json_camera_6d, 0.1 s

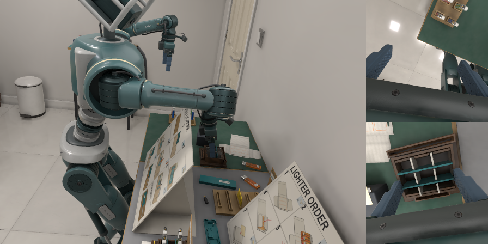R 122 113 1246, 11 88 46, -1 46 -89, 85. L -83 -286 1467, -11 88 46, 20 47 -86, 110. Base. Camera 708, 11 -88 -46
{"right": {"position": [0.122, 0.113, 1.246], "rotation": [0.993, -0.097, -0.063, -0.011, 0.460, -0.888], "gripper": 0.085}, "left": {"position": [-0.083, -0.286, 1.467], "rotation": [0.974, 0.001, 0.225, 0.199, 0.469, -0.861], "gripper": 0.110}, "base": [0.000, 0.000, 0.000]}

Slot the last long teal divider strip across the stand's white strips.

{"right": {"position": [0.123, 0.115, 1.247], "rotation": [0.993, -0.096, -0.063, -0.011, 0.461, -0.887], "gripper": 0.080}, "left": {"position": [-0.083, -0.285, 1.467], "rotation": [0.974, 0.001, 0.226, 0.199, 0.469, -0.861], "gripper": 0.110}, "base": [0.000, 0.000, 0.000]}
